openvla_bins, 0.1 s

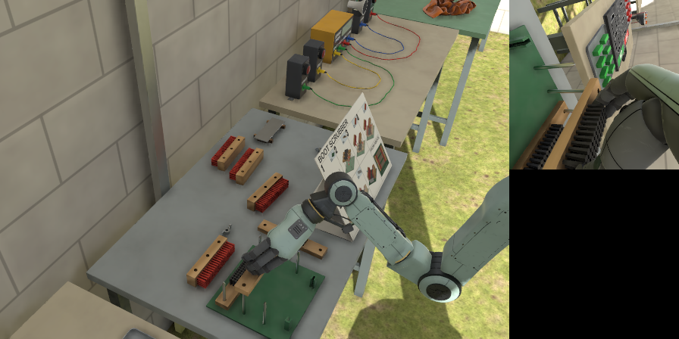R 27 216 1279, -56 38 73, -50 54 -67, 88, tips 19 5 149, 27 113 150, 5 113 150, -16 107 145. Base. Camera 1942, 1 -78 -63

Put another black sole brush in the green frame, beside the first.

128 130 130 128 128 128 163 128 128 128 128 128 128 128 128 128 128 128 128 128 128 128
